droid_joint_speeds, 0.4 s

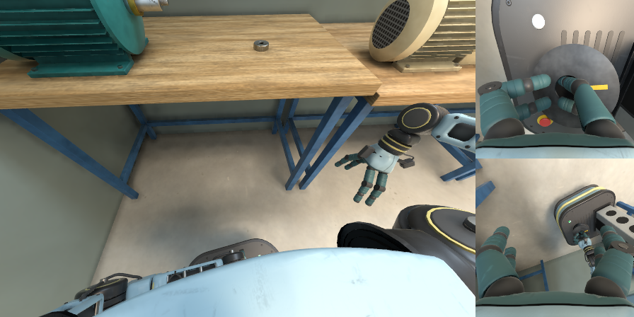R joints 61 115 -77 121 113 -80 -155, 252 -421 611, -16 32 -93, -90 35 27, 112, tips 19 -73 127, 19 73 127, -19 73 127, -19 -73 127. L joints 12 16 -93 98 15 -76 91, 113 -34 304, -6 -10 -99, -100 1 6, 9, tips 0 12 136, 19 -13 105, -19 -13 105, -19 12 105. Torso joints 371. Base. Head -14 55. Camera 120 -19 1061, 56 -14 -82, -25 -97 0

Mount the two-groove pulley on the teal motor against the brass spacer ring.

[0.00, 0.00, 0.00, 0.00, 0.00, 0.00, 0.00, 0.00, 0.000, 0.000, 0.000, 0.000, 0.000, 0.000, 0.000, 0.000, 0.000, 0.000, 0.000, 0.000, 0.06, -0.17, 0.07, -0.19, 0.03, 0.02, -0.07, 1.00, 0.003, -0.015, -0.011, 0.000, 0.000, 0.000, 0.000, 0.000, 0.000, 0.000, 0.000, 0.000, 0.000, 0.000, 0.000, 0.000, 0.00, 0.00]
